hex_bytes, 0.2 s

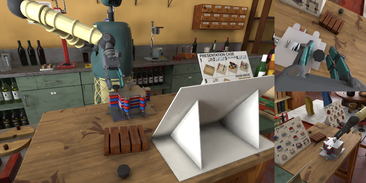R -103 236 699, 22 84 -50, -91 -1 -42, 50. Base. Camera 388, 0 36 93, 100 0 0

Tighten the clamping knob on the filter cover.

7E78048108006387FB8DE800800800
